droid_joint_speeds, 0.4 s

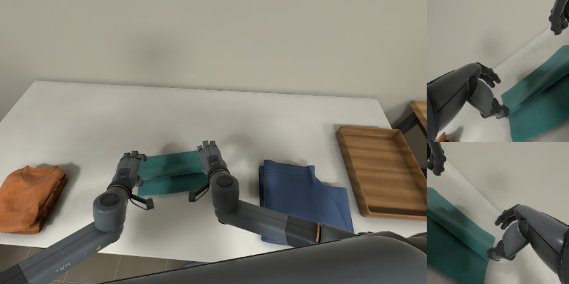R joints 3 29 -59 99 -46 -52 84, 481 -41 892, 40 2 -91, 91 10 40, 61, tips 17 8 124, 27 85 125, 6 86 124, -16 86 121. L joints 0 55 -55 106 -46 -40 101, 478 188 892, 40 -3 -91, -91 9 -40, 61, tips 17 -8 124, 27 -86 125, 6 -86 125, -16 -86 121. Torso joints 808. Base. Head -9 56. Camera 120 -11 1550, 55 -9 -83, -16 -99 0

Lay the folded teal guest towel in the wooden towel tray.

[0.22, -0.03, 0.06, 0.17, 1.00, -0.27, -0.67, 0.27, 0.000, -0.003, 0.000, -0.002, 0.001, 0.000, 0.000, 0.001, 0.000, 0.002, 0.001, 0.000, 0.43, 0.17, -0.23, 0.22, 1.25, -0.15, -0.72, 0.27, 0.000, 0.003, 0.000, -0.002, -0.001, 0.000, 0.000, -0.001, 0.000, 0.002, -0.001, 0.000, 0.000, 0.000, 0.000, 0.000, 0.00, 0.00]
